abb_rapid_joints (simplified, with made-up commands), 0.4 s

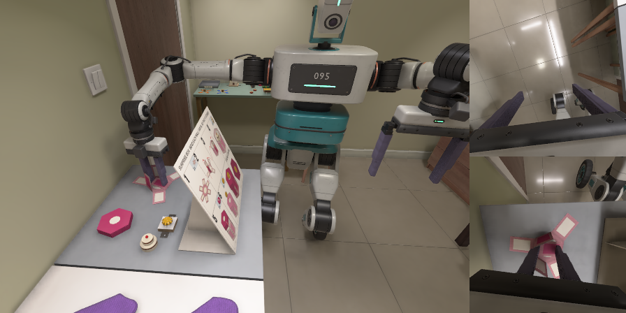R joints 105 81 -116 88 -84 79 8, 411 -515 15, 0 6 -100, 5 100 7, 40. L joints 109 46 -93 107 106 -96 61, 426 199 171, 0 0 -100, 0 -100 0, 128. Torso joints 195. Base. Camera 943 -115 512, -82 -19 -55, -22 98 -1
T_ROB_R: MoveAbsJ [105.4,81.2,-115.8,88.2,-83.5,78.9,8.4], v10, fine, tool0;
T_ROB_R: g_MoveTo 40.3;
T_ROB_L: MoveAbsJ [108.7,46.1,-92.7,106.9,105.7,-96.5,61.4], v10, fine, tool0;
T_ROB_L: g_MoveTo 128.0;
Set_torso [195.4];
Set_base [0.0,0.0,0.0];

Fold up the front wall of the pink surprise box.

T_ROB_R: MoveAbsJ [103.1,81.3,-115.0,82.1,-74.2,77.9,0.3], v80, fine, tool0;
T_ROB_R: g_MoveTo 69.8;
T_ROB_L: MoveAbsJ [108.7,45.7,-92.7,106.6,105.7,-96.6,61.5], v10, fine, tool0;
Set_base [-0.1,0.0,0.0];
